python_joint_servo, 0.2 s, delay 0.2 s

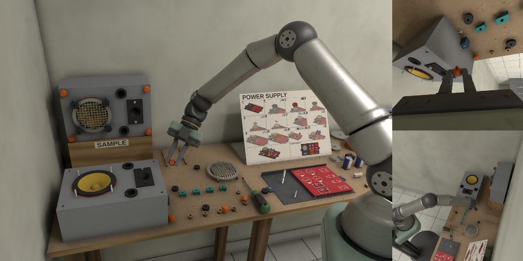R joints 41 50 18 88 32 55 32, 598 -151 151, 22 61 -76, -95 -3 -30, 20. Torso joints 565. Base. Camera 295 597 670, 26 -85 -45, -95 -31 4
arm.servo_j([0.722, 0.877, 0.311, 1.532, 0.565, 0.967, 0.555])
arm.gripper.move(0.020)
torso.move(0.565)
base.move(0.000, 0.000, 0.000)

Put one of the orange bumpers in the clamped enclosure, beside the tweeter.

arm.servo_j([0.771, 1.039, 0.360, 1.294, 0.679, 1.210, 0.673])
arm.gripper.move(0.000)
